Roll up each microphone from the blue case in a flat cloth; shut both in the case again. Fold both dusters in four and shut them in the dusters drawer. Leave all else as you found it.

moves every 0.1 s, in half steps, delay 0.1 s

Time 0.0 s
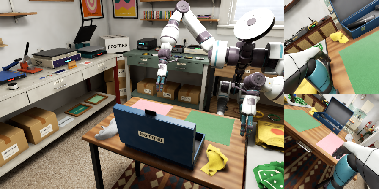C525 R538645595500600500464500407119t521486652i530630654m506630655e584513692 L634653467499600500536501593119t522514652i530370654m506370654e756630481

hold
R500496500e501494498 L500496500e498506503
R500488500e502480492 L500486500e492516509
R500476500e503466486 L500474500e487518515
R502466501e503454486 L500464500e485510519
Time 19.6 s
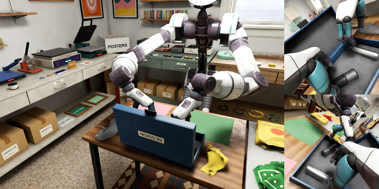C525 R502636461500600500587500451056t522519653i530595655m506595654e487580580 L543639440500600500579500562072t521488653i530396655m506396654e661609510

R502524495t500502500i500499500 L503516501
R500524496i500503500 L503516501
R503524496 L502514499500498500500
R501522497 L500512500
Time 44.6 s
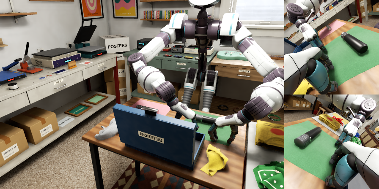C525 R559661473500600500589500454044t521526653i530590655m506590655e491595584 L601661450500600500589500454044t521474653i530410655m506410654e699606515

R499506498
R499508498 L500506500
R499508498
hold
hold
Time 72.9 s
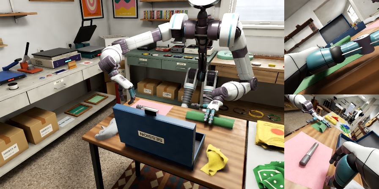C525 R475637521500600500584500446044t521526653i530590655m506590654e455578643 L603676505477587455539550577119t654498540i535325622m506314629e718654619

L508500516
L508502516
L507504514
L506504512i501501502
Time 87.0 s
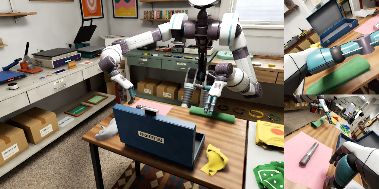C525 R475637521500600500584500446044t521526653i530590655m506590654e455578643 L607649513500600500550500587119t654498540i537325623m506314629e706655582

L495482491512500494500
hold
L499496498502500499500
hold
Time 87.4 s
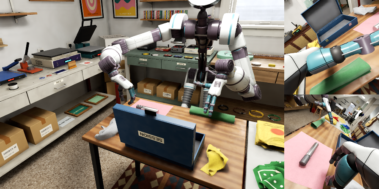C525 R475637521500600500584500446044t521526653i530590655m506590654e455578643 L606645511505599509550490586119t654498540i537325623m506314629e699654572

hold
hold
Lt499503505i500502502
Lt488514538i498511511m500508507
Lt462522572i496521519m500521516
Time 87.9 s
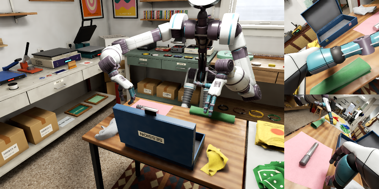C525 R475637521500600500584500446044t521526653i530590655m506590654e455578643 L606645511505599509550490586119t654500544i537327625m506314629e699654572

Lt429519586i494531523m499538521
Lt398504569i495531518m499538516
Lt406492538i497523511m500528509
Lm500518503
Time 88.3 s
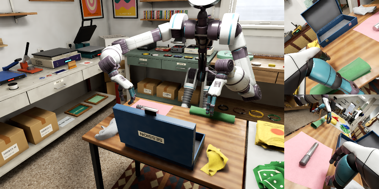C525 R475637521500600500584500446044t521526653i530590655m506590654e455578643 L606645511505599509550490586119t560522645i530366652m506357653e699654572

hold
hold
Lt499500500m500501500e514490488
Le539472466
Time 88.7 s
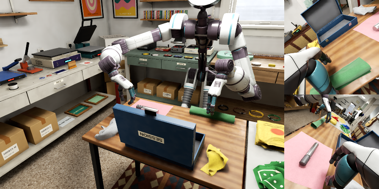C525 R475637521500600500584500446044t521526653i530590655m506590654e455578643 L606645511505599509550490586119t521513652i529373655m506370654e699654572

Le557456450
Le562450446
Le560446446
Le557442446
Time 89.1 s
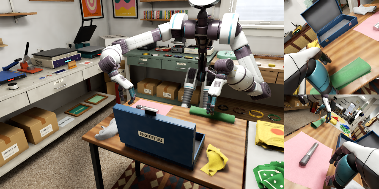C525 R475637521500600500584500446044t521526653i530590655m506590654e455578643 L606645511506599509550490586119t521514652i529373655m506370654e709647564

Le554440447
Le549438447
Le546436449
Le542434451
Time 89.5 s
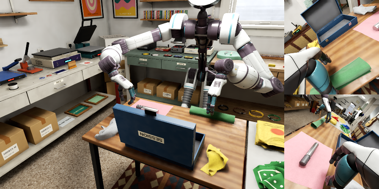C525 R475637521500600500584500446044t521526653i530590655m506590654e455578643 L606645511506599508550490586119t521514652i529373655m506370654e719635553

Le537434454
Le533434456
Le530436458
L502500499e525438460
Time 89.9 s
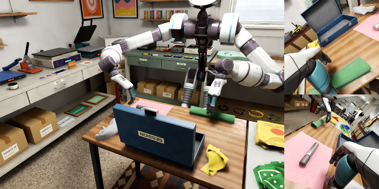C525 R475637521500600500584500446044t521526653i530590655m506590654e455578643 L606645511506599508550490586119t521514652i529373655m506370654e726622543

Le516458474
hold
hold
L500502500i500499500m500501500
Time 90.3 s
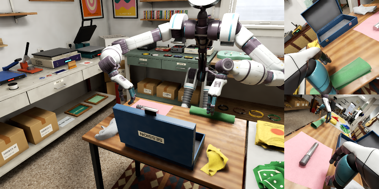C525 R475637521500600500584500446044t521526653i530590655m506590654e455578643 L606645511505599509550490586119t521514652i529373655m506370654e730614538

L500504500502500499500t500496501i500503500m500505500
L500508500504500498500t500493501i500506500m500508500
L500508500505500497500t500491501i500509500m500510500
L500512500507500496500t500490500i500509500m500510500
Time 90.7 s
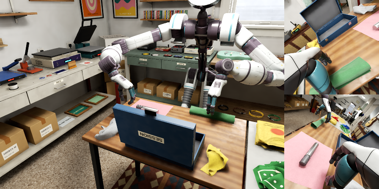C525 R475637521500600500584500446044t521526653i530590655m506590654e455578643 L606646511506599510550488586110t521508653i529379655m506376654e729614538

L500514500507498496500t500490500i501510500m500510500
L501516502505498497500t500490500i501509500m500510500
L501516502504500498500t500495500i500504500m500505500
L500518500504500498500t500495500i500503500m500505500
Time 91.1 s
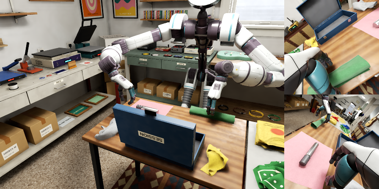C525 R475637521500600500584500446044t521526653i530590655m506590654e455578643 L606648511508599515549483586085t522495653i530391655m506389654e728615538

L500518500504500498500t500496500i500502500m500501500
L500518500504500498500t500499500i500501500m500501500
L500518500504500498500t500498500i500501500m500501500
L500520500504500498500t500499500i500500499
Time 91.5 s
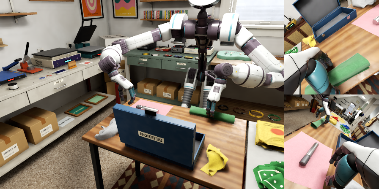C525 R475637521500600500584500446044t521526653i530590655m506590654e455578643 L606652512509598517549480585080t522492653i530393655m506392654e728616538

L501522502i500500499
L501520502i500499500
L501518502
L500512500
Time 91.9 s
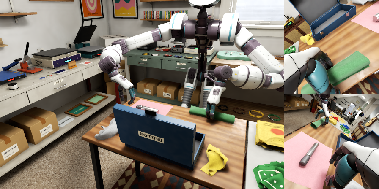C525 R475637521500600500584500446044t521526653i530590655m506590654e455578643 L607656512510598519549479585078t522491653i530392654m506392654e728617539

L500508500
L500504500
hold
hold
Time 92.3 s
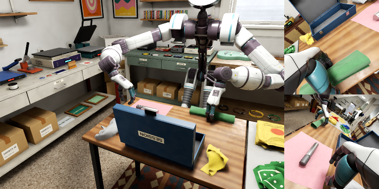C525 R475637521500600500584500446044t521526653i530590655m506590654e455578643 L607658512510598518549479585078t522491653i530392654m506392654e728618540

hold
Lt500496500i500504500m500503500
Lt500493500i500507500m500507500
Lt500490500i500510500m500510500
Lt500489500i500511500m500511500
Lt500490500i500511500m500511500
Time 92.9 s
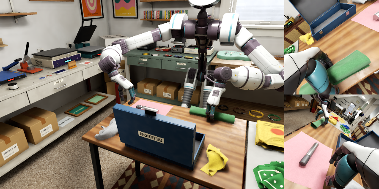C525 R475637521500600500584500446044t521526653i530590655m506590654e455578643 L607658512510598518549479585065t522485653i530399655m506399654e728618540

Lt500491500i500511500m500510500
Lt500491500i500510500m500510500
Lt500492500i500505500m500505500
Lt499500500i500502500m500502500
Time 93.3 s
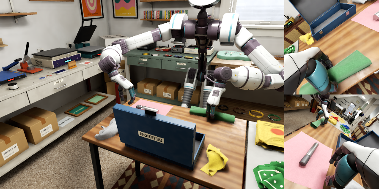C525 R475637521500600500584500446044t521526653i530590655m506590654e455578643 L607658512510598518549479585043t522475654i530412655m506412655e728618540

Lt500492499i500507499m500504499
Lt501485497i500511498m500507498
Lt501479496i500514497m500508498
hold
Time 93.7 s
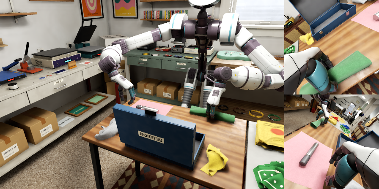C525 R475637521500600500584500446044t521526653i530590655m506590654e455578643 L607657512510598518549479585042t522476654i530413655m506413655e728618540

hold
Lm500508498
L500500500i499514497
hold
L500496500t501478496
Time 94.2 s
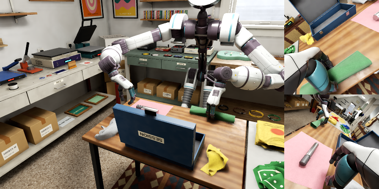C525 R475637521500600500584500446044t521526653i530590655m506590654e455578643 L606657512510598518549479585042t522476654i530414655m506413655e728618540

L499490498t501478495
L498484496m501508497
L498482496t502478495
L498482496m500507498
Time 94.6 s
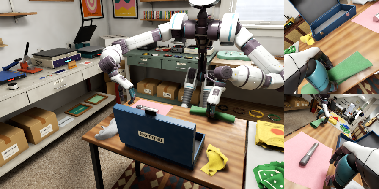C525 R475637521500600500584500446044t521526653i530590655m506590654e455578643 L606656511510598518549479585038t521473653i529416655m506415654e727617539

L498482496t501487498i500509498m500504500
L498484496t500495499i500505499m500502500
L499492498t500499500m500501500
L500496500499498498500i500501500m500502500
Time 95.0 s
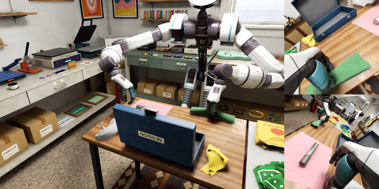C525 R475637521500600500584500446044t521526653i530590655m506590654e455578643 L606652511510598518549479585018t522461651i529424653m506420653e727617538

L500498500i501500500m500501500
L500500500500500500500t500502501
Lt499505502i500493501m500495501
L500500500
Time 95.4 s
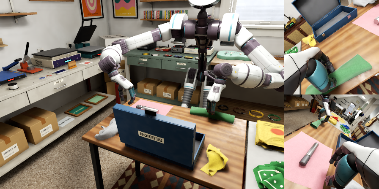C525 R475637521500600500584500446044t521526653i530590655m506590654e455578643 L606652511510598518548479585020t522462652i530424653m506421653e726617538

hold
Lt500501500
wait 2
Lt500504500i500496500m500497500
L500500500498500501500t500507500i500493500m500493500
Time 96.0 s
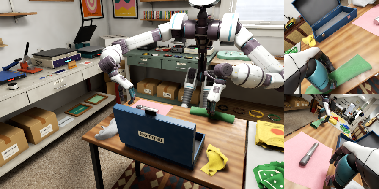C525 R475637521500600500584500446044t521526653i530590655m506590654e455578643 L606652511510598518548479585030t521467653i530417654m506416654e726617538

L501500502t500510500i500490500m500491500
L502498504496500502500t500510500i500490500m500490500
L504498503495500503500t500511500i500489500m500490500
L504498503493500504500t501511500i500490500m500489500
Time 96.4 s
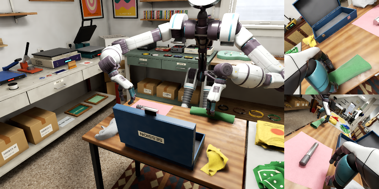C525 R475637521500600500584500446044t521526653i530590655m506590654e455578643 L606651511509598516549481585053t521478653i530405654m506405654e727617538

L502498504493500504500t501511500i500489500m500489500
L500498504493500504500t500509500i500491500m500491500
L502498504493500504500t500506500
L502500504493500504500
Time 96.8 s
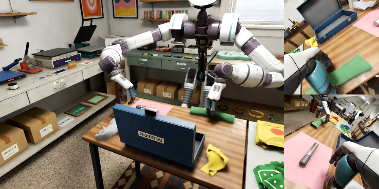C525 R475637521500600500584500446044t521526653i530590655m506590654e455578643 L606651512507599512549487586079t521491653i530392654m506392654e729616540

L502498504494500505500
L502498504496500505500
L504498503495500503500
L504500503495500503500
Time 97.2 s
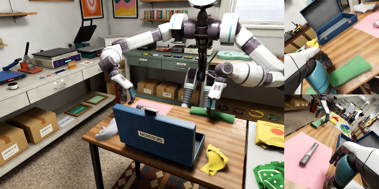C525 R475637521500600500584500446044t521526653i530590655m506590654e455578643 L607650512504600508549491587082t521493653i530391654m506391654e731616541

L501500502495500503500
L501500502
hold
hold
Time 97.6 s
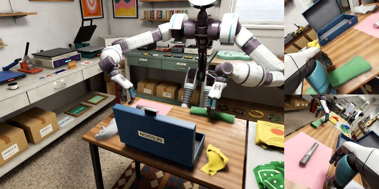C525 R475637521500600500584500446044t521526653i530590655m506590654e455578643 L607651512503600505549495587082t521493653i530391654m506391654e733616542

hold
L500502500
L500506500498500501500
L500514500
L501520502496500502500
L499526503496502502500
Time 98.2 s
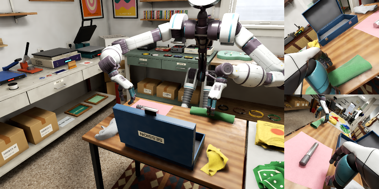C525 R475637521500600500584500446044t521526653i530590655m506590654e455578643 L607652512502600504549496587082t521493653i530391654m506391654e733616543

L501530502495502503500
L501528502
L501524502496500502500
L500518500
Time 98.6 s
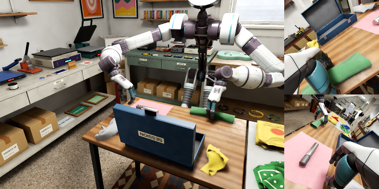C525 R475637521500600500584500446044t521526653i530590655m506590654e455578643 L607657512501600501550498586082t521493653i530391654m506391654e735617546

L500512500
L500506500498500501500
hold
hold
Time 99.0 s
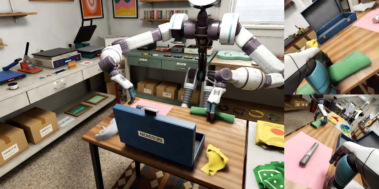C525 R475637521500600500584500446044t521526653i530590655m506590654e455578643 L607660512500600500550500586082t521493653i530391654m506391654e736618547

hold
Lt500496500i500504500m500503500
Lt500493500i500508500m500507500
Lt500490500i500510500m500510500
Lt500489500i500510500m500511500
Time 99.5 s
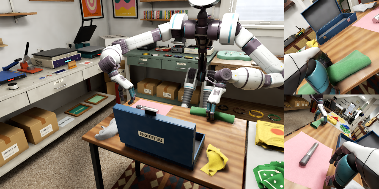C525 R475637521500600500584500446044t521526653i530590655m506590654e455578643 L607660512500600499550500586075t522490653i530395654m506394654e736618548

Lt500490500i500510500m500511500
Lt500491500i500511500m500511500
Lt500491500i500511500m500510500
Lt500490500i500511500m500510500
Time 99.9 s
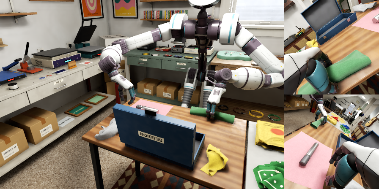C525 R475637521500600500584500446044t521526653i530590655m506590654e455578643 L607660512500600499550500586048t522477654i530409655m506409655e736618548

Lt500490500i500505500m500505500
Lt500498499i500502499m500502499
Lt500488497i500508498m500506498
Lt501480495i500514497m500509497
